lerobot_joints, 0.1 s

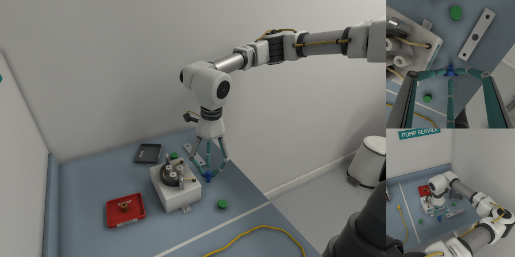R joints 74 30 -87 97 -105 87 17, 466 -25 36, 0 0 -100, -64 -77 0, 28, tips 0 -21 200, 18 10 199, -17 10 199. Torso joints 442. Base. Camera 296 476 550, 34 -76 -56, -91 -41 0
{"j1.pos": 74.1, "j2.pos": 29.6, "j3.pos": -86.6, "j4.pos": 97.2, "j5.pos": -105.0, "j6.pos": 87.1, "j7.pos": 17.3, "grip.pos": 16, "thumb_x.pos": 0.0, "thumb_y.pos": -20.6, "thumb_z.pos": 199.7, "index_x.pos": 17.8, "index_y.pos": 10.2, "index_z.pos": 199.3, "middle_x.pos": -17.2, "middle_y.pos": 10.0, "middle_z.pos": 199.3, "t1.pos": 441.9, "forward.pos": 0.0, "left.pos": 0.0, "turn_left.pos": 0.0}

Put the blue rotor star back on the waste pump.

{"j1.pos": 73.0, "j2.pos": 29.5, "j3.pos": -87.2, "j4.pos": 96.6, "j5.pos": -106.0, "j6.pos": 85.9, "j7.pos": 17.0, "grip.pos": 16, "thumb_x.pos": 0.0, "thumb_y.pos": -20.5, "thumb_z.pos": 199.7, "index_x.pos": 17.8, "index_y.pos": 10.3, "index_z.pos": 199.3, "middle_x.pos": -16.8, "middle_y.pos": 10.1, "middle_z.pos": 199.2, "t1.pos": 441.9, "forward.pos": -0.1, "left.pos": -0.1, "turn_left.pos": 0.0}
